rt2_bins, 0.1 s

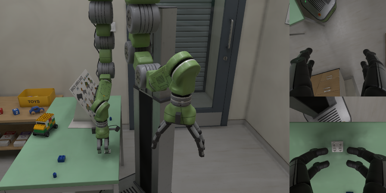R 211 14 741, -1 0 -100, 46 89 -1, 42, tips 18 -29 131, 18 29 131, -18 29 131, -18 -29 131. L 178 555 1066, 0 0 -100, -65 76 0, 126, tips 18 74 147, 18 -74 147, -18 -74 147, -18 74 147. Base. Camera 611 1027 1507, -50 -77 -40, -84 55 0

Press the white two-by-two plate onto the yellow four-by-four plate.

0 128 128 124 128 128 128 171 128 128 128 128 128 128 128 128 128 128 128 128 128 128 128 128 128 128 0 128 128 128 128 128 128 128 128 128 128 128 128 128 128 128
